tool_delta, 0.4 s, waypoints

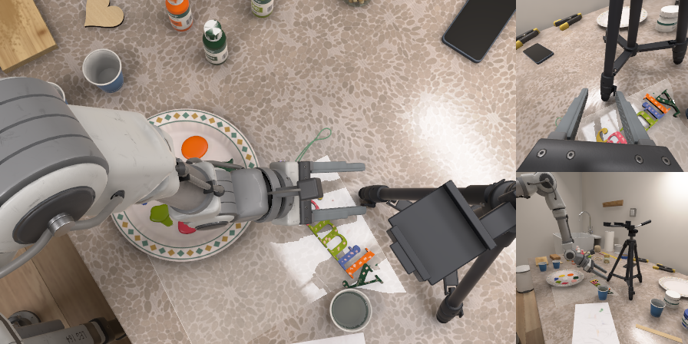R 140 836 158, 82 56 15, 3 22 -98, 49. Camera 1634, 0 98 21, 100 0 0

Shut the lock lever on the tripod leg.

R500494502499500500499
